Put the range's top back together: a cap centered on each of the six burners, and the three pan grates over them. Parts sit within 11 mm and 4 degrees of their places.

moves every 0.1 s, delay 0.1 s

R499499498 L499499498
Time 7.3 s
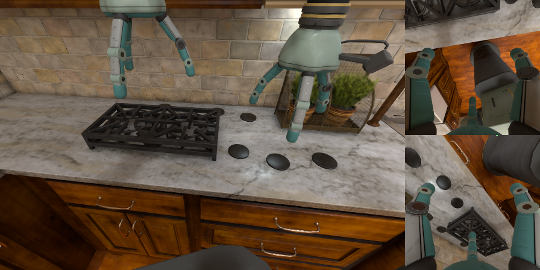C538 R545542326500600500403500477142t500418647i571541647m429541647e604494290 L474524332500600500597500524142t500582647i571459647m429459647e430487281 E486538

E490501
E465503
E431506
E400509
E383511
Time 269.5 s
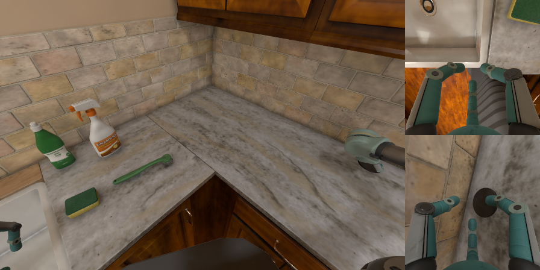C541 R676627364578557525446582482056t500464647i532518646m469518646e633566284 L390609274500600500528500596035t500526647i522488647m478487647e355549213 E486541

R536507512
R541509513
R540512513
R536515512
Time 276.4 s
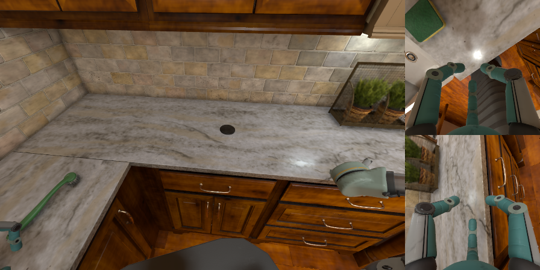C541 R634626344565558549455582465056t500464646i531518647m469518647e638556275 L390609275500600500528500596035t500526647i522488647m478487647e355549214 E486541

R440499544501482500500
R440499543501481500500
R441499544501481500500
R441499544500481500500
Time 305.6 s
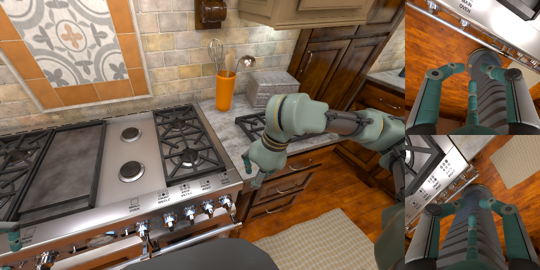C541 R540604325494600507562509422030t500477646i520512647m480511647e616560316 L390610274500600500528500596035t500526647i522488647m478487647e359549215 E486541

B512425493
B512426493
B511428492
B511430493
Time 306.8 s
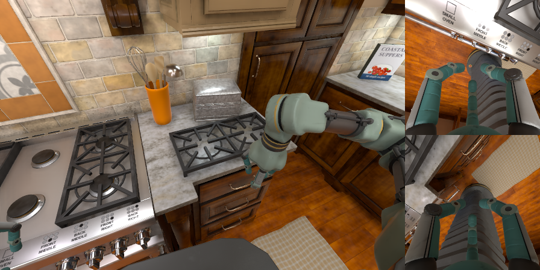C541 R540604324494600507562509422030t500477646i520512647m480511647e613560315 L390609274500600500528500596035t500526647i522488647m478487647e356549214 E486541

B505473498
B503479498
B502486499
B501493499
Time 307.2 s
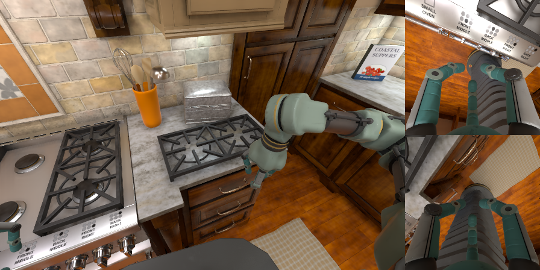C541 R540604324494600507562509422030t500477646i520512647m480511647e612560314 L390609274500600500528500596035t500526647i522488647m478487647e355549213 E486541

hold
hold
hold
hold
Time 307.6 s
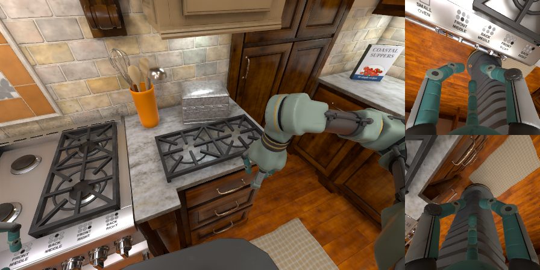C541 R540604325494600507562509422030t500477646i520512647m480511647e612560315 L390610274500600500528500596035t500526647i522488647m478487647e355549213 E486541

hold
hold
hold
hold
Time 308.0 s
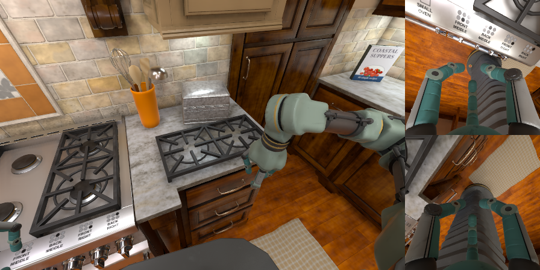C541 R540604325494600507562509422030t500477646i520512647m480511647e612560314 L390609274500600500528500596035t500526647i522488647m478487647e355549213 E486541

hold
B501499500
B508493498
B520483496
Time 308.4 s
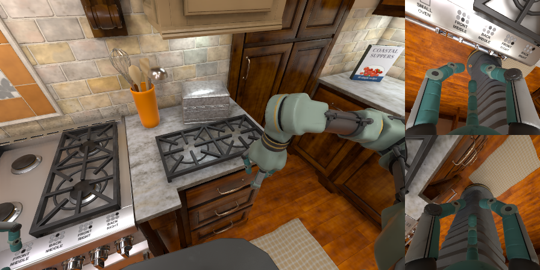C541 R540604325494600507562509422030t500477646i520512647m480511647e613560316 L390610274500600500528500596035t500526647i522488647m478487647e356549215 E486541

B532472493
B540465492
B544461491
B544462491
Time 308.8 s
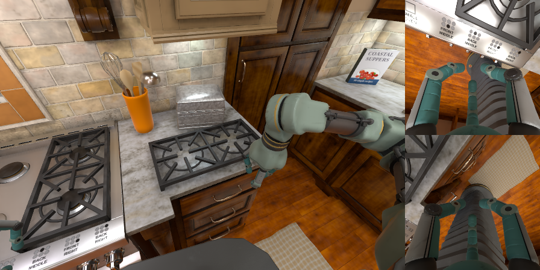C541 R541604326494600507562509422030t500477646i520512647m480511647e615560318 L391610275500600500528500596035t500526647i522488647m478487647e357548219 E486541

B538467492
B528476495
B515487497
hold
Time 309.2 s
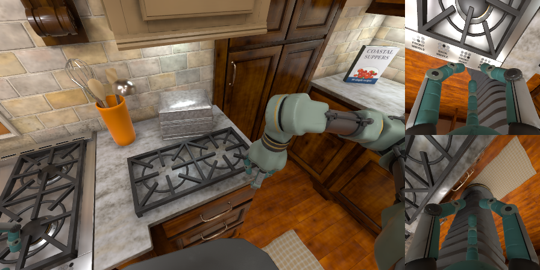C542 R540605323494600506562509422030t500477646i520512647m480511647e611559312 L390609273500600499528501596035t500526647i522488647m478487647e354549209 E486541

hold
hold
hold
hold
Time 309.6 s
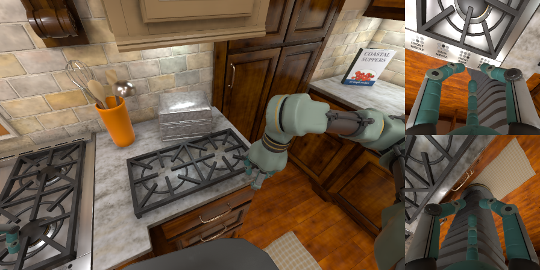C541 R540604325494600507563509423030t500477646i520512647m480511647e613560316 L390610274500600500528500596035t500526647i522488647m478487647e356549215 E486541

hold
hold
hold
hold
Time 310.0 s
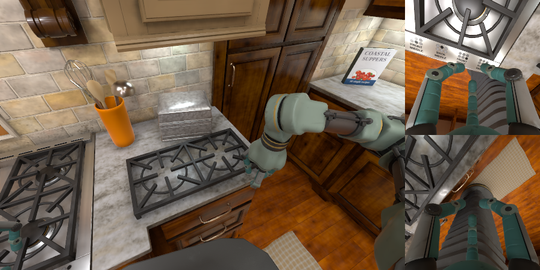C541 R540604324494600507562509422030t500477646i520512647m480511647e612560314 L390609274500600499528501596035t500526647i522488647m478487647e355549212 E486541

hold
hold
hold
R504500500500499500500t500499500i501501500m499501500 L504499501
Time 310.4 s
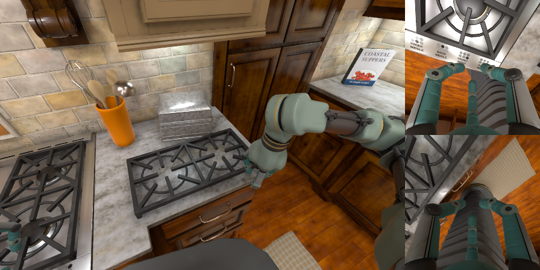C541 R540604325494600507562509422030t500477646i520512647m480511647e612560315 L390609274500600500528500596035t500526647i522488647m478487647e355549214 E486541

R516504496500495497500t500498500i502501500 L518499503500499501500
R531509493499490493500 L536499508499498503500
R547518494499485489500 L552500520499497505500
R554524502498482487500 L562500532498496506500
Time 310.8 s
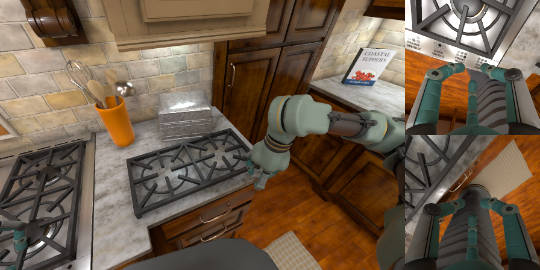C541 R546606324498600506568506427034t500475646i522512647m479512647e617560310 L397610276498600499526501596035t500526647i522488647m478487647e355546224 E486541

R544527524498483488500 L572501538498496505500
R527526546498487491500 L581501536498496505500e540489620
R506522562499492495500 L590502527498496505500e554494620
R492518568 L594502516498496505500e571500616
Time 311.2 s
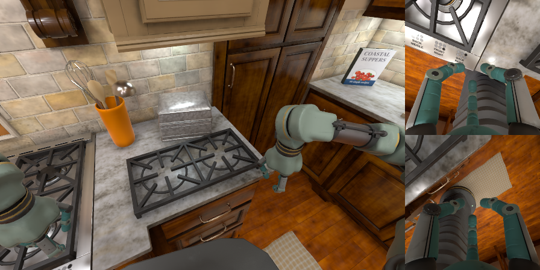C541 R559615332510599504580495440034t500475646i522513647m479512647e618565308 L419610288491600497522505597035t500526647i522488647m478487647e365542262 E486541

R485514569 L596502502498495505500e583505606
R482512569 L595501489499495505500e590510593
R481512569 L588501477499496505500e595514577
R481512570 L581501472499496505500e596517562
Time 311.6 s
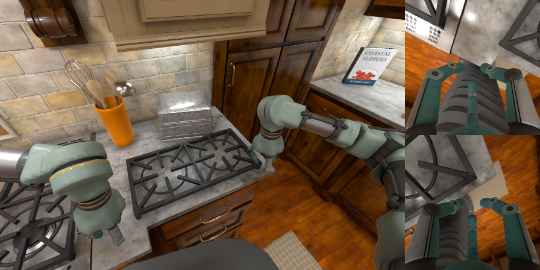C541 R555620355511599504581493442034t500475646i522513647m479512647e606571316 L451611288485599494517509598035t500526647i522488647m478487647e394544294 E486541

R480512570 L575503484498496505500e592516547
R480511568 L570504505498495505500e582511534
R482509558 L559508531498496504500
R485508545 L544512551498497504500
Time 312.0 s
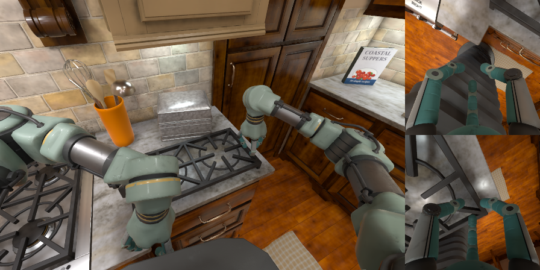C541 R549625378511599503581493442034t500475646i522513647m479512647e588577325 L475612285479597491511512599035t500526647i522488647m478487647e423548308 E486541

R490504527 L522515566499498502500
R493500513 L503515573
L489514576
L481514577
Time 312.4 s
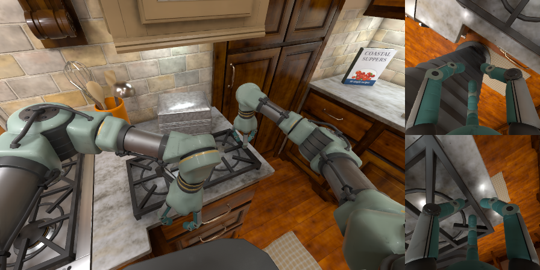C541 R547628387511599504581494442034t500475646i522513647m479512647e581578327 L483618306476596488508514599035t500526647i522488647m478487647e429547309 E486541

L478514577
L478514578
L478514578
L478514575
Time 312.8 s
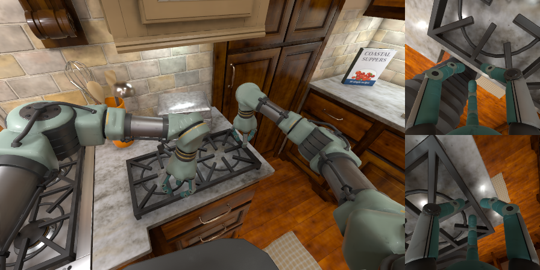C541 R547628388511599505581494442034t500475646i522513647m479512647e581578328 L478623331476596488508514599035t500526647i522488647m478487647e431548309 E486541

L480512565
L483509552
L488505532
hold
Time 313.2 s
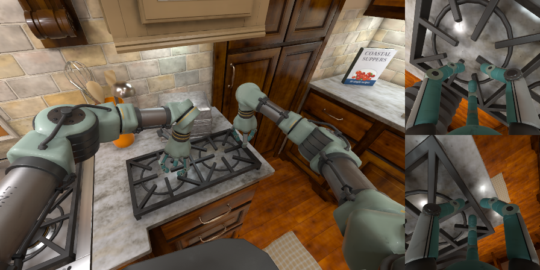C541 R546628388511599505581494441034t500475646i522513647m479512647e581578327 L472628353477597488508514599035t500526647i522488647m478487647e439551310 E486541

hold
hold
L499498499
hold
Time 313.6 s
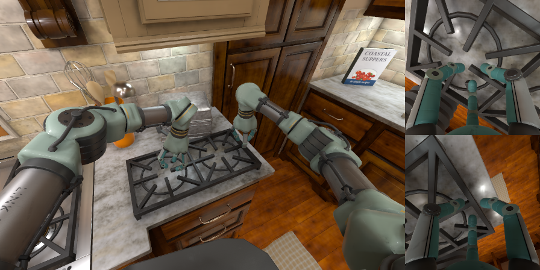C541 R546628388511599505581494441034t500475646i522513647m479512647e581578328 L471628355477597489509513599035t500526647i522488647m478487647e439552310 E486541

hold
hold
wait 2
R498497497 L498499498
hold
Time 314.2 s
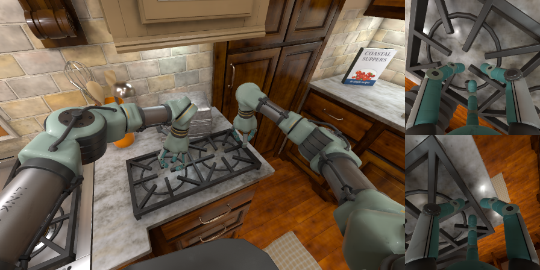C541 R546628388511599505581494441034t500475646i522513647m479512647e581578327 L471628355477597489509513599035t500526647i522488647m478487647e440551310 E486541

hold
R499498498
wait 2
R499509497 L499510497
R499520497 L498520497
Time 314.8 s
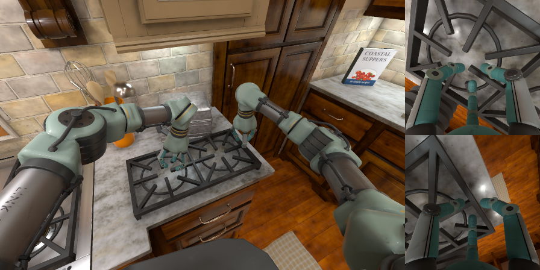C541 R546628387511599505581494441034t500475646i522513647m479512647e581578327 L471628355477597489509513599035t500526647i522488647m478487647e440552310 E486541

R499527496 L498528497
R499525498 L499526498
R499517498 L499517498
hold
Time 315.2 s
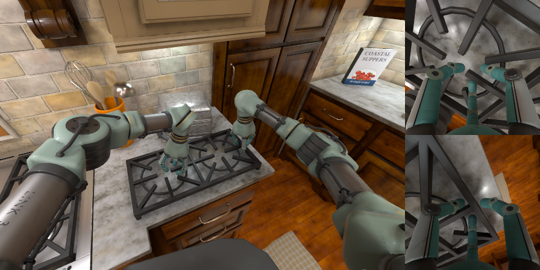C541 R546636387511599504581494441034t500475646i522513647m479512647e580583326 L471637355477597489509513599035t500526647i522488647m478487647e441558310 E486541

hold
hold
Lm499500500
hold
Rt500504500i495497500m504497500 L500499498t500494500i495502500m504503500
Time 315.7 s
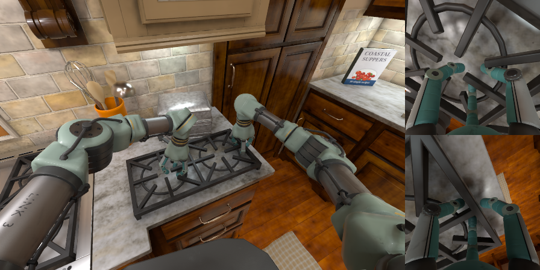C541 R546638387511599505581494442034t500475646i522513647m479512647e580584326 L471638355477597489509513599035t500526647i522488647m478487647e441558310 E486541

hold
Rt500504501m505497500 Lt500494500i495503500m504503500
Rt500504501i495497500m505498500 Lt500494500i495503500m505503500
Rt500505500i499500500m505498500 Lt500495500i495503500m505503500
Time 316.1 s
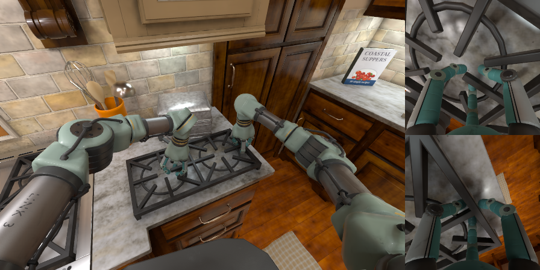C541 R546638387511599505581494441024t500479647i518510647m483509647e580584326 L471638355477597489509513599023t500519647i517490647m483490647e441558310 E486541

Rt500506500m505497500 Lt500494500i499501500m505503500
Rt500506500i500500499m505497500 Lt500494500i500500499m505503500
Rt500501500m505497500 Lt500495500m505503500
Rt500499499m505497499 Lt500494500m505503500
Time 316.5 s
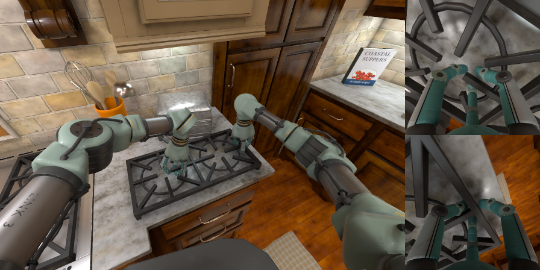C541 R546638387511599505581494441018t500484648i519511647m489506647e580584326 L471638355477597489509513599014t500512647i517490647m488493647e441558310 E486541

Rm506497499 Lt500494500m501501500
Rm506497499 Lt500494500m500500499
Lt500496497i493504497m508505495
Rt500505498i493496497m507497496 Lt500487491i481511489m521512486
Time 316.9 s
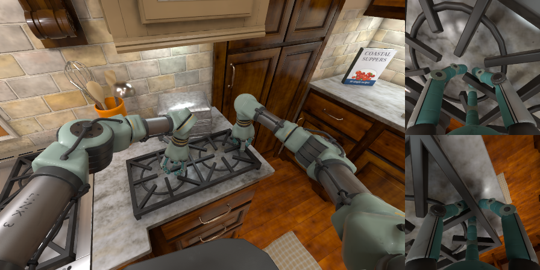C541 R546638387511599505581494441017t500482647i519511647m491504648e580584326 L471638355477597489509513599010t500507647i517490647m489494647e441559310 E486541

Rt500514494i481489490m518491488 Lt500480485i471517480m530517477
Rt500522487i471483480m528486477 Lt500478484i471517478m530517475
Rt500517490i475486484m524489482 Lt500480486i474515481m527517478
Rt500514492i478487486m522491484 Lm525517477
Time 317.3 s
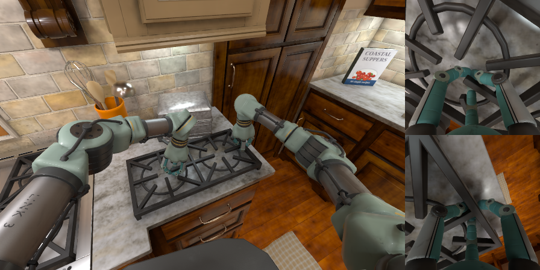C542 R547638387511599504581494441010t500487645i516510646m493501646e581584325 L470639354476597489508514599000t500503644i509494644m496494645e441559309 E486541

Rt500514492i477485485m523491483 Lm526518477
R499491497t500513493i478486487m522492485 L503488499
R499483497 L503480499
R498474497t500515492i477485485m523491484 L502471498
R497465497501500500500t500517490i474484482m526490480 L501463498i477514481
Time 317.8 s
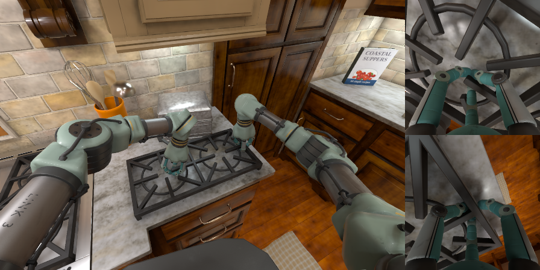C542 R547636386511599504581493441011t500487645i517510646m493502646e581582324 L471638354476596488509514599000t500503644i509495644m495495645e440558308 E486541

R491462490t500520488i471482479m528488477 L495456494501501500500
R484460482501501500500t500521488i470481478m530488476 L488447489501502500500
R476462473500502501500t500520488 L479448482501503500500
R468465466500503501500 L470452478501503500500
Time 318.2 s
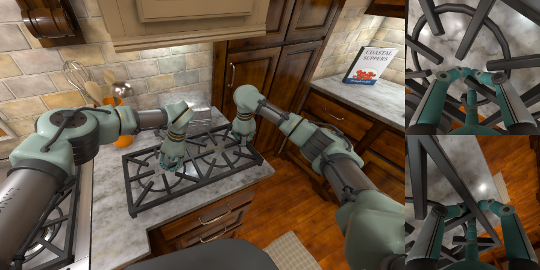C542 R543626382512599505580493440010t500488645i517510646m494502646e583577326 L467627351476596489510513599000t500503644i508495644m495495645e433549308 E486541

R463470459500505501500 L464461474501505499500
R460475454500506501500 L459468473500506499500
R460479449500508501500 L458472473500508499500
R460484446500509501500 L458477473500509500500
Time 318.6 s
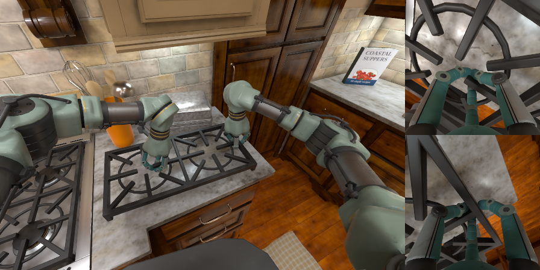C542 R532619370512599504576494435010t500488645i517510646m494502646e584570327 L454620343476597491516513598000t500503644i508495644m495495645e417541304 E486541

R464488449500509501500 L462481475501509500500
R470491455500507501500 L469484479501508500500
R478492468500505501500m530489476 L479485485
R487493480 L490486492500503500500
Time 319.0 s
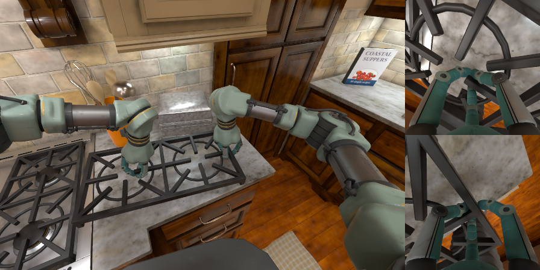C542 R523618356512599503570494429009t500488645i517510646m494502646e582566330 L442618336475596493525513596000t500503644i508495644m495495645e405538298 E486541

L498486498
hold
hold
hold
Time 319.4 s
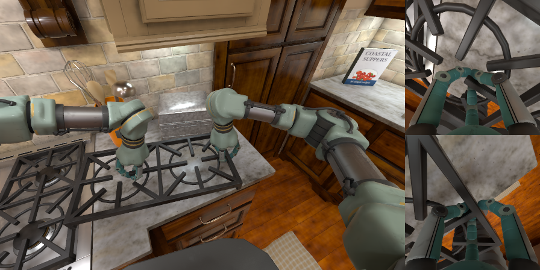C542 R522618354512599503569494428010t500488645i517510646m494502646e581566330 L441618335474596493526514596000t500503644i508495644m495495645e403538297 E486541

Ri470480477m531490476 B499501500
B494507498
B485520494
B476533489
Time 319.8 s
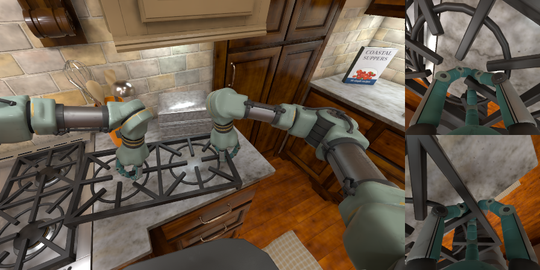C542 R521618353512599502569493428009t500488645i517510646m494502646e580565327 L440618334474596492526515595000t500503644i508495644m495495645e402537295 E486541

B470541486
B468542487
B471538489
B480527492
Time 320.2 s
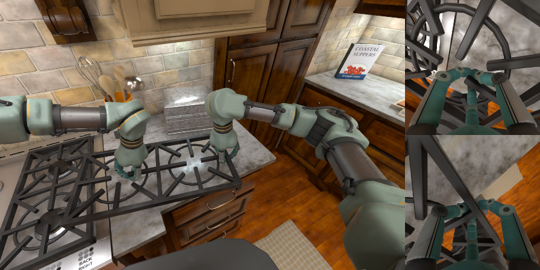C541 R522617354513599503569494428009t500488645i517510646m494502646e582566332 L441618335475597493526513596000t500503644i508495644m495495645e404538299 E486541

Rt500518489m531491476 B491512495
R506500508499500501500
hold
hold
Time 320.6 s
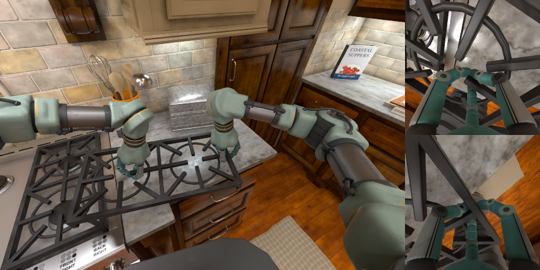C542 R522618355512599502569493428009t500488644i517510646m494502646e582566330 L442619337474596492526514595000t500503644i508495644m495495645e405538298 E486541

hold
hold
hold
hold
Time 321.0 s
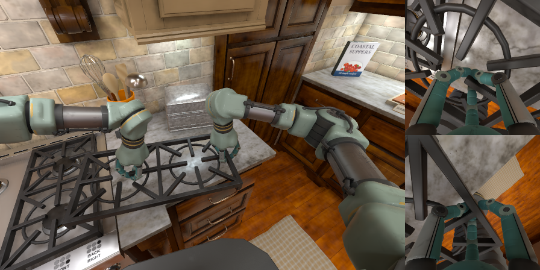C542 R521618353513599503569493428009t500488644i517510646m494502646e581565330 L441618335474596493526514596000t500503644i508495644m495495645e403537297 E486541

hold
R501496502t500517490m532492476 L506488504
hold
hold
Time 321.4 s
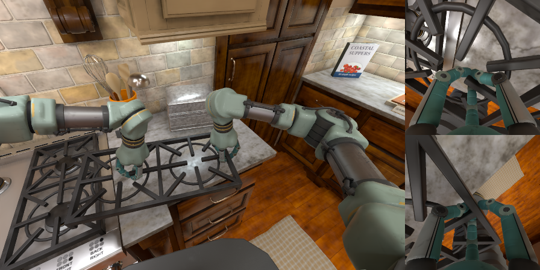C542 R521618354513599502569493428009t500488644i517510646m494502646e581566329 L441618335474596493526514596000t500503644i508495644m495495645e403538297 E486541

hold
hold
B498504499
B496510497
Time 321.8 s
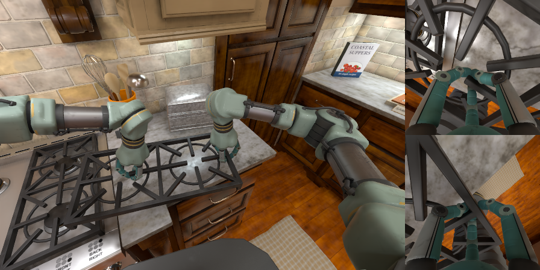C542 R521618354512599502569493428009t500488644i517510646m494502646e581566330 L441618335474596493526514596000t500503644i508495644m495495645e403538297 E486541

B493518494
B490526491
B486534489
B483541487
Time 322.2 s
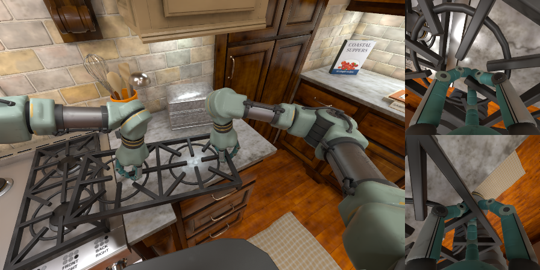C542 R521618353512599502569493428009t500488645i517510646m494502646e579565329 L440618335474596492526514595000t500504644i508495644m495495645e402537296 E486541

Rm532493476 B481547486
B479552483
B477557482
B475561480
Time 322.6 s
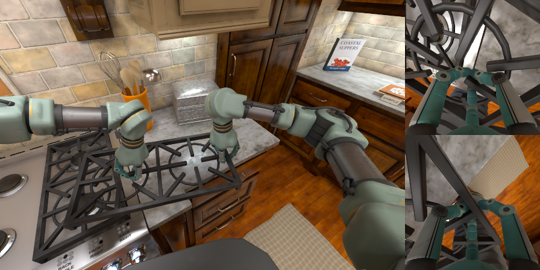C542 R521618354512599502569493428009t500488644i517510646m494502646e581566330 L441618335474596493526514596000t500503644i508495644m495495645e403538297 E486541

B474565479
Rt500516491i470480476 B473568478
B473570478
B472571477
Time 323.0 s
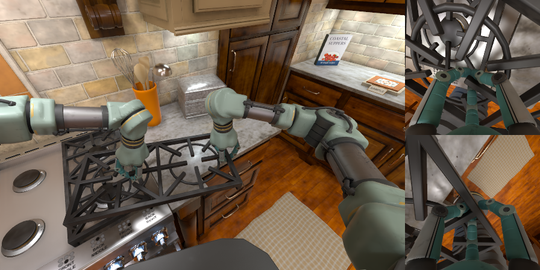C542 R521618354512599502569493428009t500488645i517510646m494502646e580566330 L441618335474596493526514596000t500503644i508495644m495495645e403538297 E486541

B472572477
B472571477
B473569478
B474566479
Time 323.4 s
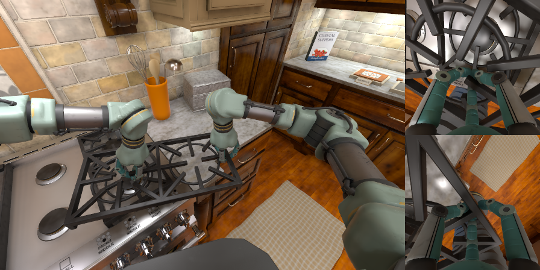C542 R522618354513599503569493428009t500488645i517510646m494502646e581566330 L441618335474596493526514596000t500503644i508495644m495495645e404538298 E486541

Rm532494476 B475563480
B476559481
B478554482
B481549484
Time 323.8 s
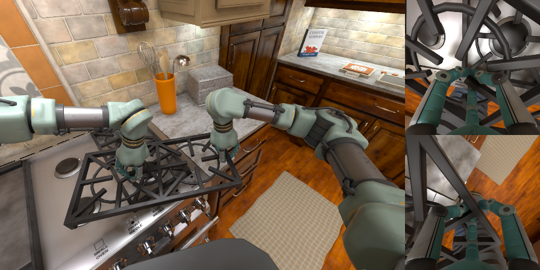C542 R522618354513599503569493428009t500488645i517510646m494502646e582566330 L441618336475596493526514596000t500503644i508495644m495495645e404538298 E486541

B483542486
B486536489
B488528491
B492521493
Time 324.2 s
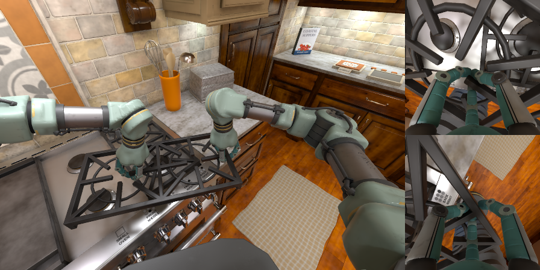C541 R522618355513599503569493428009t500488645i517510646m494502646e582566331 L441618336475596493526514596000t500503644i508495644m495495645e405538298 E486541

B494513495
Rt500515492i470479476m532495477
hold
hold
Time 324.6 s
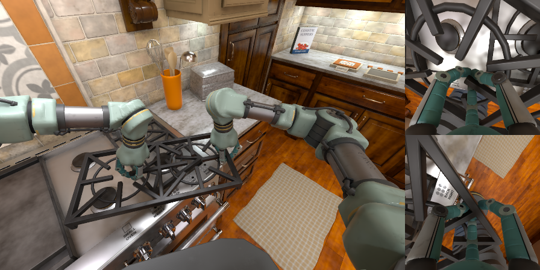C542 R522618354513599503569493428010t500488645i517510646m494502646e582566330 L441618336474596493526514596000t500503644i508495644m495495645e404538298 E486541

hold
hold
hold
hold
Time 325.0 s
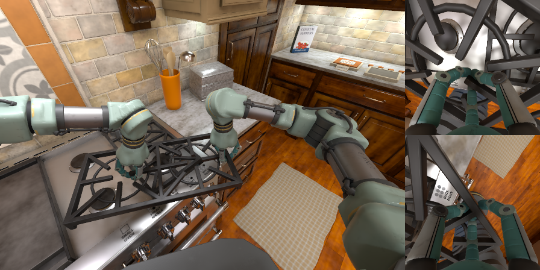C542 R521618354512599502569493428010t500488645i517510646m494502646e581566329 L441618335474596493526514596000t500503644i508495644m495495645e403538297 E486541

hold
hold
hold
R490494490500504501500 L493486506501505500500
